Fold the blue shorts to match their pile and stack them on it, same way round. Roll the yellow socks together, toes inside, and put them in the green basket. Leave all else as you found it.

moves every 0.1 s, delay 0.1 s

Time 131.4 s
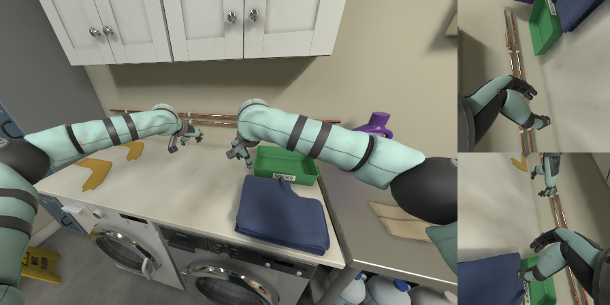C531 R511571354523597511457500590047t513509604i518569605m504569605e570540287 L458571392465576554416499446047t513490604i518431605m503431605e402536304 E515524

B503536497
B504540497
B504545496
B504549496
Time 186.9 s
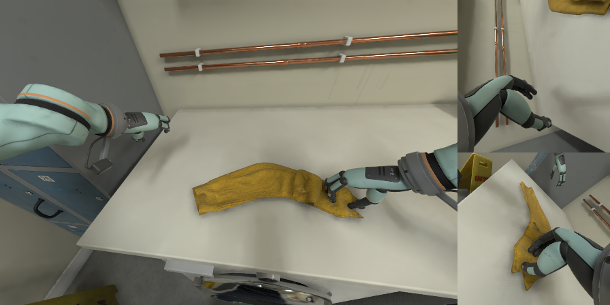C543 R555579292495600504418494556004t514534601i517548602m503554604e626558229 L444556335469576557416507446052t513493605i518428606m503429605e375525260 E515524

R499501499t504528486i499481492m501488496
R499501499501500501500t503520490i499485494m500492498
R499502500501500501500t503521488i498483492m500492497
R499502500501500501500t503520490i499483493m500492498
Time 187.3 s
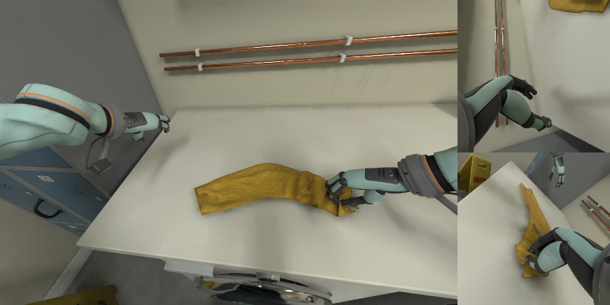C543 R554579292493600505418491556000t512536601i516548603m503550603e626559229 L444556335469576557416507446052t513493605i518428606m503429605e375525260 E515524

R499503500501500501500t504519491
R499503500501500502500t503518492i500484494
R499503500t504522488i500481491m500490496
R499503500500500501500t503520490i499483492m500491496
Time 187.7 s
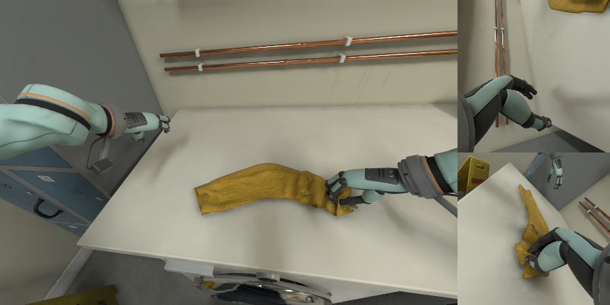C543 R554579293491599506418489556000t514536601i521546604m504548604e626560228 L444556335469576557416507446052t513493605i518428606m503429605e375525260 E515524

Rt503525486i496481490m500490495
R499503500501500501500t504524487i498480490m501492496
Rt505526485i500478489m501491496
R500502500501500501500t505527484i499477488
